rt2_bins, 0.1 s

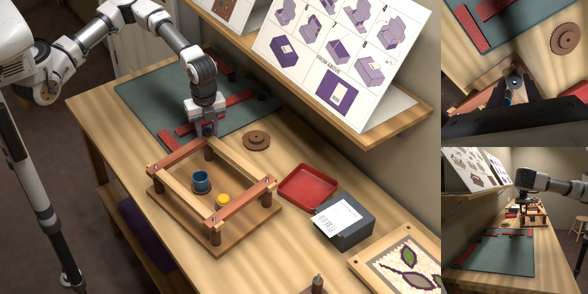R 613 -267 938, 0 0 -100, 97 -25 0, 37. Base. Camera 49 -1279 2018, 37 61 -70, 83 -55 -4

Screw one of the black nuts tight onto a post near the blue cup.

0 128 128 128 128 128 127 219 128 128 128
